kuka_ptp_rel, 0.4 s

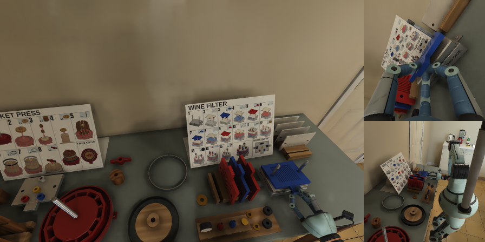R joints 80 66 131 98 96 -17, 263 -286 912, 100 1 -4, -4 0 -100, 7, tips 0 -16 146, 6 7 142, -5 7 143. Torso joints 304. Base. Head -9 44. Camera 52 197 1561, 71 -11 -69, -15 -99 0

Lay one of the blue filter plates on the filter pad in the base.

GRIP(15.6)
SET_thumb({thumb_x 0.0, thumb_y -8.9, thumb_z 2.5})
SET_index({index_x 7.1, index_y 4.3, index_z 2.8})
SET_middle({middle_x -7.5, middle_y 4.8, middle_z 2.9})
